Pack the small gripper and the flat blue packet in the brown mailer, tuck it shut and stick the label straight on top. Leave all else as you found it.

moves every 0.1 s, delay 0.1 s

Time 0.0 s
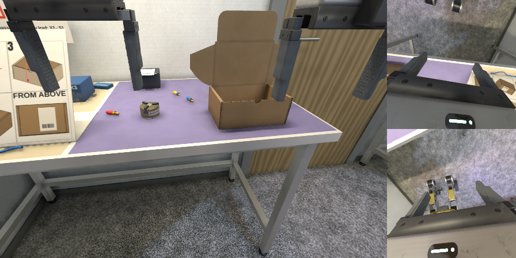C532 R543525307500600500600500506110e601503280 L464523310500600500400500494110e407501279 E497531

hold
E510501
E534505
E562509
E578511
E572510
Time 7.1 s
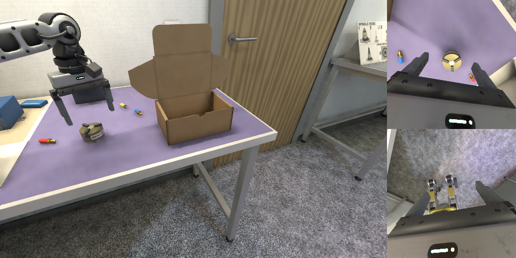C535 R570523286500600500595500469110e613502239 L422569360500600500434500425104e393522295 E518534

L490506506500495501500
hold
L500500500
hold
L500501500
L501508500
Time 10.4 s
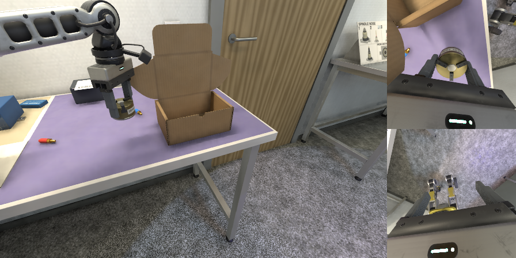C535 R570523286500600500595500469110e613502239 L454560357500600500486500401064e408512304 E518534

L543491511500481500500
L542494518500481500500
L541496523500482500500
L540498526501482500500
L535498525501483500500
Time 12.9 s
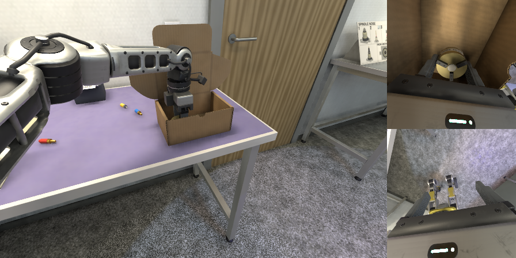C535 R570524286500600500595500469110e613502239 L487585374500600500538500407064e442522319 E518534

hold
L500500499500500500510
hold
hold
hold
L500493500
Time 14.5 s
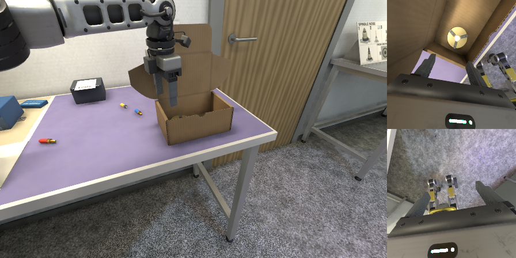C535 R570524286500600500595500469110e613502239 L475557367499600509563508423074e425507311 E518534

L473500485505482500500
L473500485505482500500
L474500486505483500500
L474500486505483500500
L474500487505482500500
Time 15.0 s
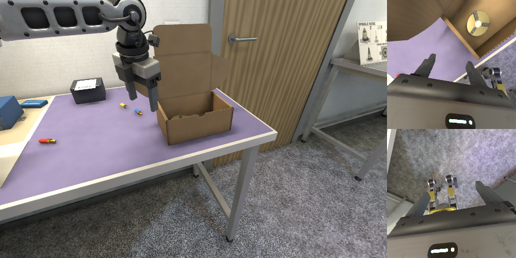C535 R570524286500600500595500469110e613502239 L461557359495598519585514449074e408507302 E518534

L473500490505482500500
L474500495505482500500
L475500499505482500500e486502489
L475500502505482500500e489501491
L476500506505483500500
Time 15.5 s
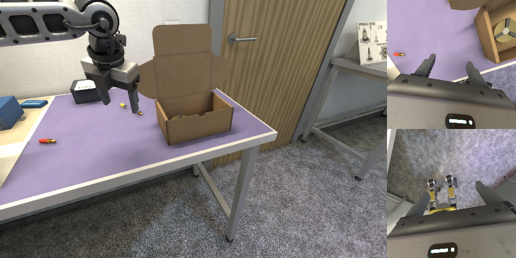C535 R570524286500600500595500469110e613502239 L446558356488596526597517483074e399509295 E518534

L476500511505483500500
L477500515505482500500e497508501
L477500518506482500500e499508503
L477501520506482501500
L478501522505482500500
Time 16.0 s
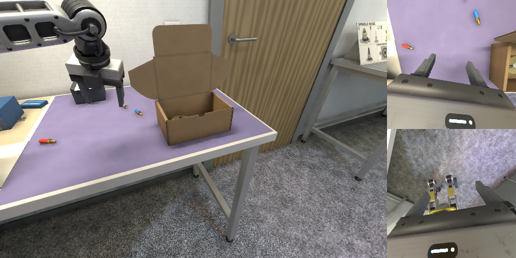C535 R570524286500600500595500469110e613502239 L433558365478593530597517519074e397512295 E518534

L478501522505483500500
L477500521506483500500
L477500521506482500500
L478500522506482500500
L478500522506483500500
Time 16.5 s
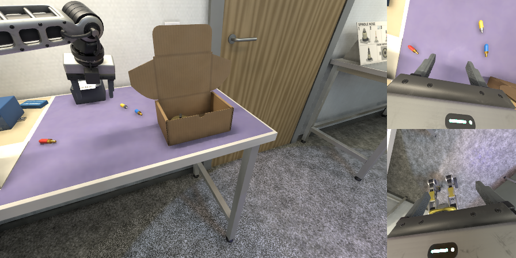C535 R570524286500600500595500469110e613502239 L421558377468590530585513552074e401513299 E518534

L478500521506483500500e510506511
L478501520506482500500
L478501520506482500500
L478500521506482500500
L478501521505483500500
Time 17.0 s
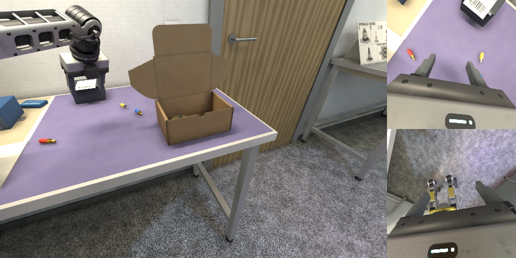C535 R570523286500600500595500469110e613502239 L408558388459587526562506578074e408515305 E518534

L479501520505484501500
L482500517505485501500
L488500512504490500500
L495500506502496500500
hold
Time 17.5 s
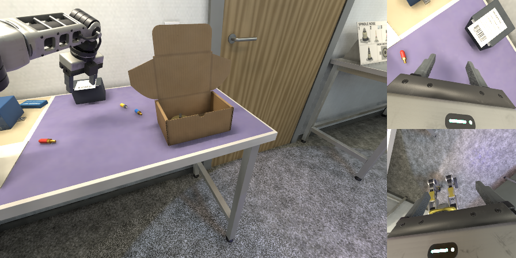C535 R570524286500600500595500469110e613502239 L400559395453585522543500590074e418517312 E518534

hold
hold
B502500502
B510500506
B521500512
B533501519
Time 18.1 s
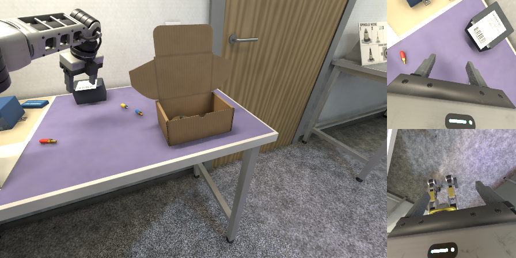C535 R570523286500600500595500469110e614502242 L400558396453585523543500590074e418517313 E518534

L500501501 B542501525
L499501500 B550501530
R500500501 B556502534
B561502537
L499501501 B564502539
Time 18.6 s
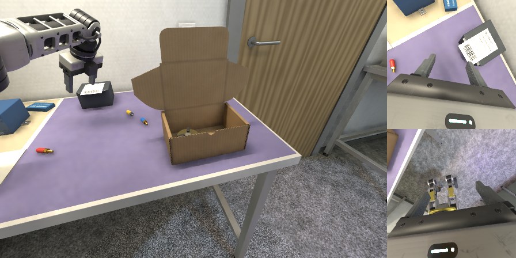C535 R570523286500600500595500469110e614502244 L400558395453585523543500590074e417517314 E518534

L499500500 B565502539
B564502538
B561502537
B556502534
B550502530
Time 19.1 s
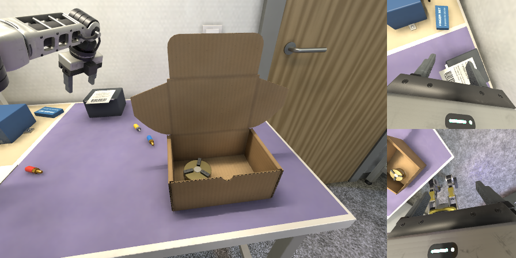C535 R570524286500600500595500469110e614502243 L400558395453585523543500590074e417517313 E518534

B542501525
B532501519
B521500513
L501499500 B511500507
R500500498
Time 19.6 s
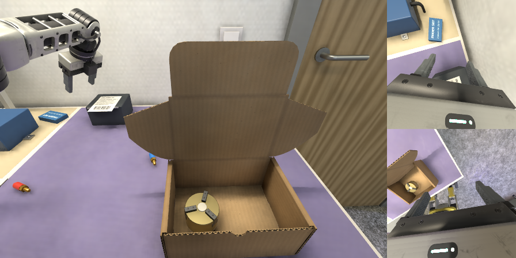C535 R570523286500600500595500469110e613502239 L400559395453585522543500590074e418517311 E518534

hold
hold
hold
L499501500
L492506497500499500500
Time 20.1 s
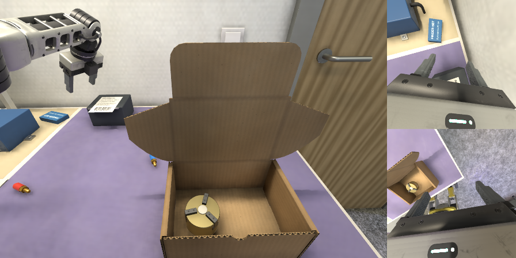C535 R570524286500600500595500469110e613502239 L400558396453585523543500590074e418517312 E518534

L483512494500497500500
L473520491500495500500
L467525489500494500500
L465526489500494500500
L467524489500494500500
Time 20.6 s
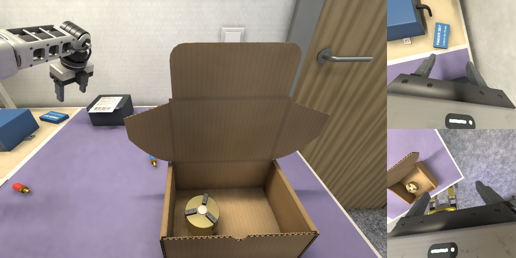C535 R570524286500600500595500469110e613502239 L387568391451585519536500593074e409522308 E518534

L474519491500496500500
L482512494500497500500
L491506497
hold
hold
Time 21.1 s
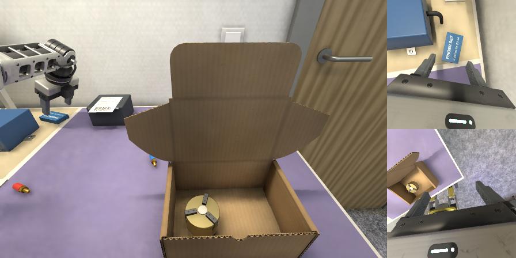C535 R570524286500600500595500469110e613502239 L377576388450585516530500595074e406525307 E518534

L497507501
L493514503
L490519504
L489519504
L490517503
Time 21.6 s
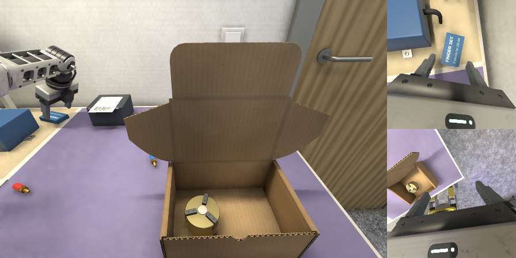C535 R570524286500600500595500469110e613502239 L374582389450585516530500595074e408529309 E518534

L493514502
L496507501
hold
L500500500
hold
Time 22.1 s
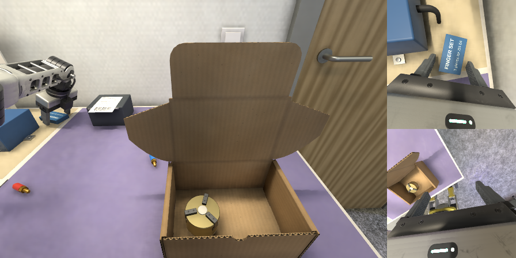C535 R570524286500600500595500469110e613502239 L371587390450585516530500595074e410532310 E518534

L500500500500500500460
L500500500500500500460
L500500500500500500460
L500500500500500500490
L500500500500500500490
L500500500500500500490
L500498500
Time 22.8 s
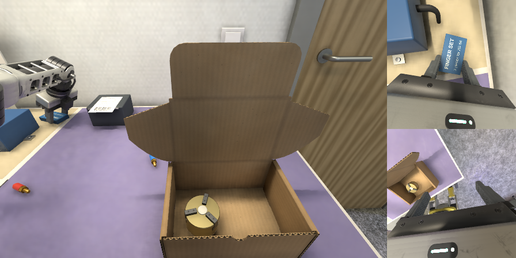C535 R570524286500600500595500469110e613502239 L371587390450585516530500595049e410532310 E518534

L501487499
L504474499
L513464501500501500500
L525460504
L535461506500501500500
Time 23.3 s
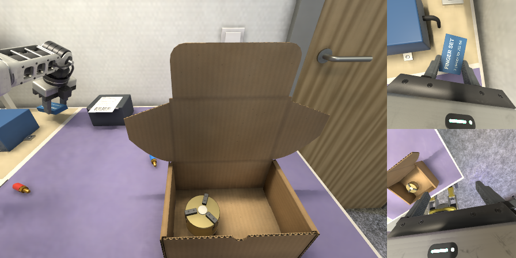C535 R570524286500600500595500469110e613502239 L377572390450585516531500595049e410525309 E518534

L541466507500502500500
L545474507500502500500
L549481507500502500500
L552489506500502500500
L553495505500502500500
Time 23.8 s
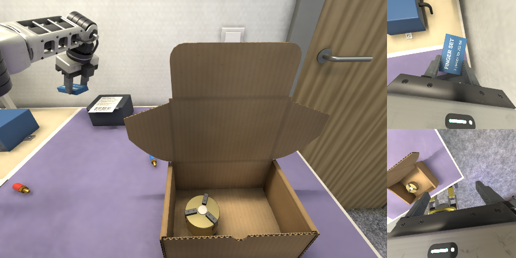C535 R570524286500600500595500469110e613502239 L402559394451585518535500594049e420518313 E518534

L552499505500502500500
L550500505500502500500
L540500504
L528499503500501500500
L514500501
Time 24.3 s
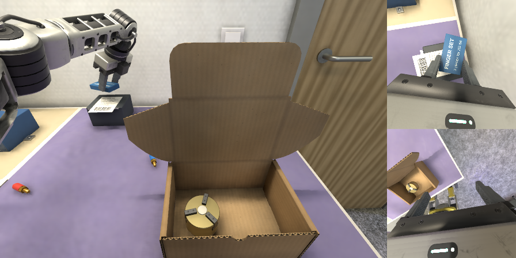C535 R570524286500600500595500469110e613502239 L426558396451585520538500593049e433518316 E518534

L504500500
hold
hold
B499500500
B492500503
B480500508
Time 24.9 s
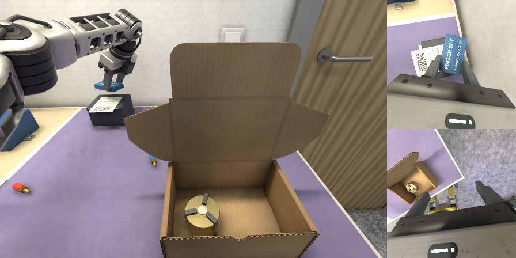C535 R570524286500600500595500469110e613502238 L427559396452585520538500593049e433518315 E518534

B466500514
B454499519
B446499523
B442499525
B440498526
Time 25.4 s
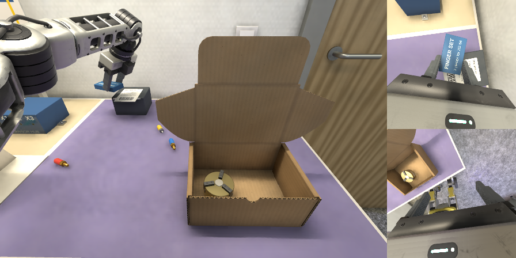C535 R570524286500600500595500469110e612502237 L427558397451585520538500593049e431518313 E518534

B443498525
R500500500 L500499499 B449499522
B458500518
L501501501 B470500513
B484499507
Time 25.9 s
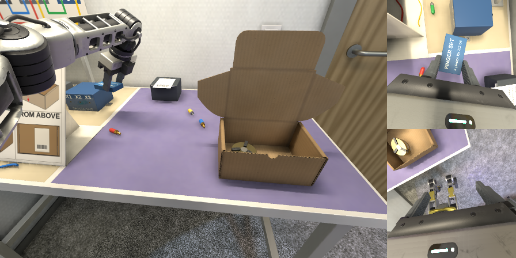C535 R570523286500600500595500469110e613502239 L427558397452585520538499593049e432518315 E518534

R502501501
hold
hold
hold
hold
